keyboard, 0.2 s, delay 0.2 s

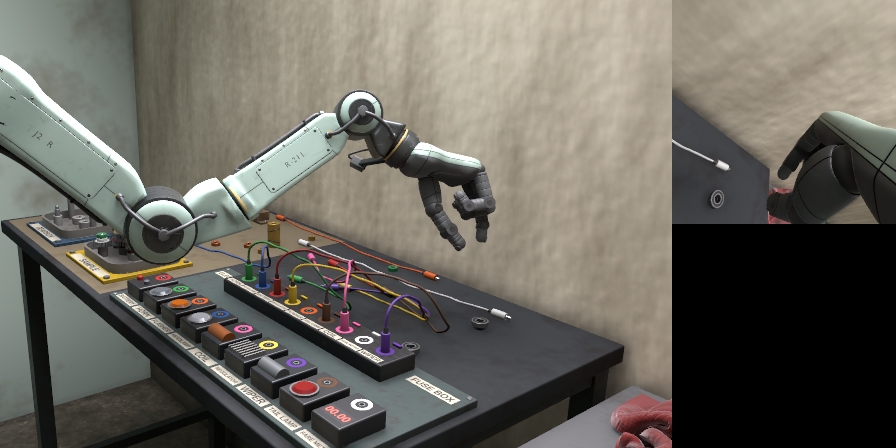R 220 319 1089, 33 88 -33, 91 -21 36, 9, tips 19 36 149, 21 77 150, 8 53 90, -13 48 79. Base. Camera 476, 1 27 96, 100 -2 0

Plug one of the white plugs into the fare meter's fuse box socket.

> d20 f25 w12 k5 q6
